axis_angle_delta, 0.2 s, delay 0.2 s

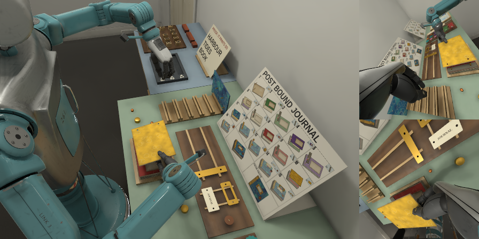R 424 -176 107, -25 95 -16, 7 -15 -99, 0, tips 14 42 124, 21 53 126, 2 54 124. L 493 111 208, 0 0 -100, -57 82 0, 6, tips 15 -36 125, 21 -57 125, 4 -57 125. Base. Camera 368 -622 781, 17 65 -74, 97 -25 1

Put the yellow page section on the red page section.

right position: -0.6 -0.1 -0.4; rotation: -0.14 0.99 -0.05 4.0; thumb: 0.6 3.8 -2.1; index: -0.3 -2.6 -1.4; middle: 0.3 -1.3 -0.7
left gripper: 0.6; thumb: 0.0 0.0 0.0; index: 0.0 0.0 0.0; middle: 0.0 0.0 0.0
base: 0.0 0.0 0.0
